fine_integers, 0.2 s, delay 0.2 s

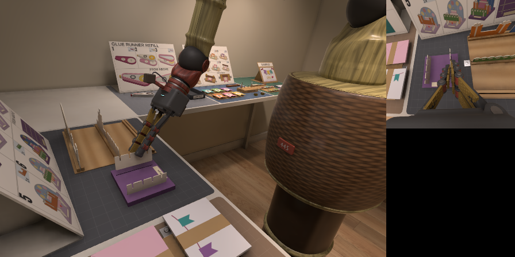R 597 -100 64, 57 25 -78, 23 -96 -14, 1. Camera 669 390 356, -37 -83 -42, -93 37 8
59650,-9964,6435,-27712,-2609,-9306,98

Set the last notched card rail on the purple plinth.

59531,-9867,5034,-27825,-2509,-9234,0
